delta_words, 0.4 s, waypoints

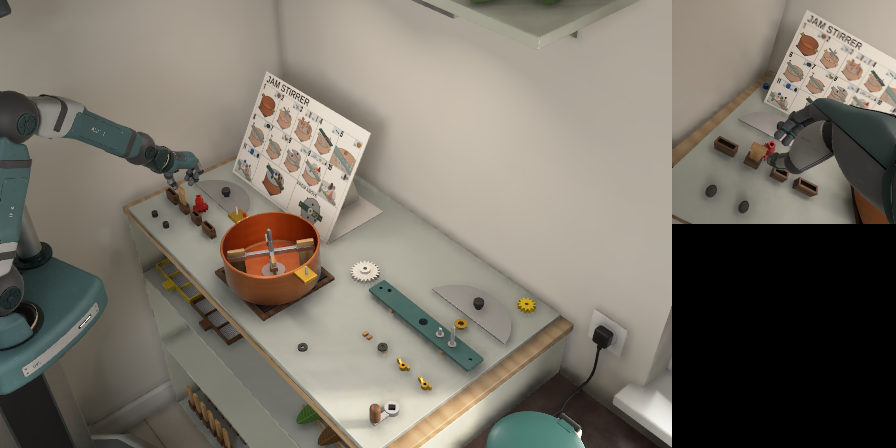R -434 1144 1560, -18 95 24, 81 0 59, 23, tips 16 28 125, 24 66 125, 6 66 125. Base. Camera 1270, -2 64 77, 100 4 0

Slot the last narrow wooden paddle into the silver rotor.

R left 4 down 4 away 6 ccw 1 open 1t500499500i500501500m500501500 B500500500
